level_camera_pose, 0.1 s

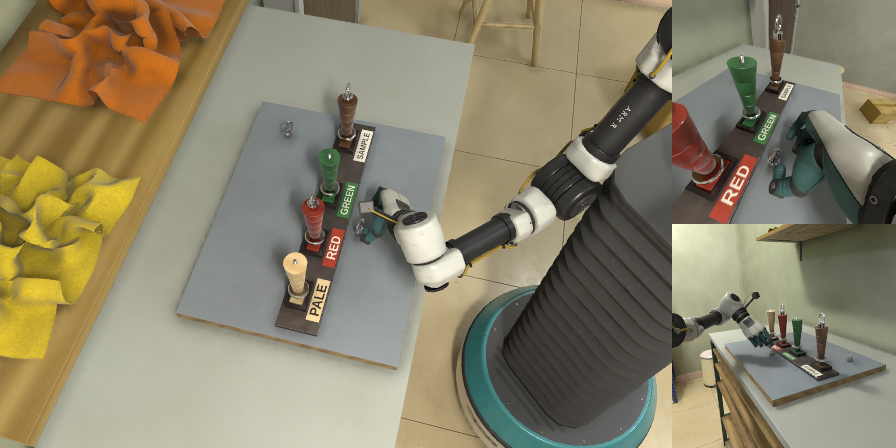R 62 1092 663, -48 87 12, 24 0 97, 26, tips 16 19 106, 16 75 108, 6 43 74, -10 40 66, -21 39 60. Base. Camera 1162, 0 86 52, 100 0 0
R516773416452587512524500597026t500500500i500500500m500500500r500500500l500500500 B500500500

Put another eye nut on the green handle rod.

R515773416452587512524500597026t499500500i499500500l501500500
